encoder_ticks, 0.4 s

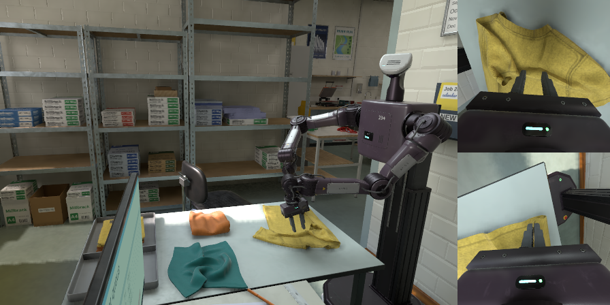R joints 73 43 -104 92 -73 5 63, 374 -203 23, -33 9 -94, -90 25 34, 3. L joints 31 -10 -11 62 -5 -108 -74, 538 77 51, -25 5 -97, 96 -8 -25, 32. Torso joints 743. Base. Camera 1134 1093 662, -26 -94 -24, -97 26 2
2877,2541,860,3090,1216,2101,2765,3,2400,1932,1919,2748,1986,816,1207,32,743,0,0,2048

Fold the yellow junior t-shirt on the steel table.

2877,2540,860,3089,1216,2101,2765,3,2245,1969,1862,2993,2051,813,1340,32,743,0,0,2048
